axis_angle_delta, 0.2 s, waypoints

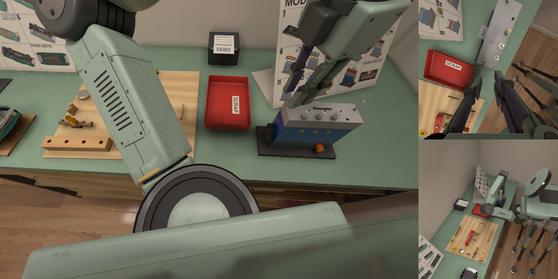R 419 -202 227, 1 -1 -100, -98 -18 0, 25. Base. Head -8 61. Camera 220 -9 449, 48 -7 -88, -15 -99 0

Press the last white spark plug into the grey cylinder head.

position: 1.1 4.9 -1.8; rotation: 0.06 0.05 1.00 9.0
base: 0.0 0.0 0.0
